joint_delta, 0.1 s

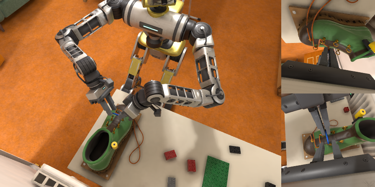R joints 79 26 -66 91 83 -71 -35, 522 14 154, 25 57 -78, 95 1 32, 24. L joints 72 32 -54 96 -102 83 -38, 523 63 151, 29 -48 -83, 95 2 32, 5. Torso joints 236. Base. Camera 793 255 862, -48 -20 -85, -43 90 3

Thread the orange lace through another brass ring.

R445538536504548551424500 L533476463488467545531495 T501
